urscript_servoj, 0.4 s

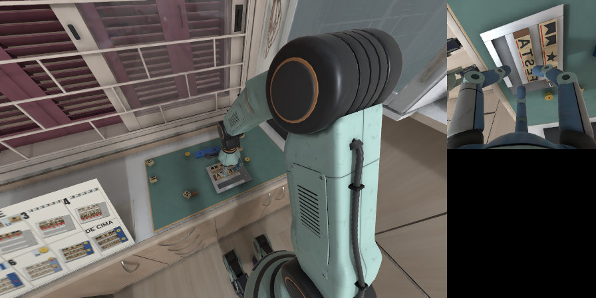R joints 0 16 118 0 36 46, 397 1 93, 0 0 -100, 70 -72 0, 42, tips 0 -29 147, 25 15 146, -24 14 146. Torso joints 188. Base. Camera 49 179 685, 60 -26 -75, -40 -92 0
servoj([-0.0052, 0.2769, 2.0510, -0.0081, 0.6264, 0.8102])
rq_move(180)
set_thumb([0.000, -0.029, 0.147])
set_index([0.025, 0.015, 0.146])
set_middle([-0.024, 0.014, 0.146])
set_torso([0.188])
set_base([0.000, 0.000, 0.0000])

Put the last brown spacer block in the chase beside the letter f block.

servoj([-0.2358, 0.2325, 2.1181, -0.0728, 0.6099, 1.8295])
rq_move(178)
set_thumb([0.000, -0.030, 0.147])
set_middle([-0.025, 0.015, 0.146])
set_base([0.000, 0.000, -0.0001])
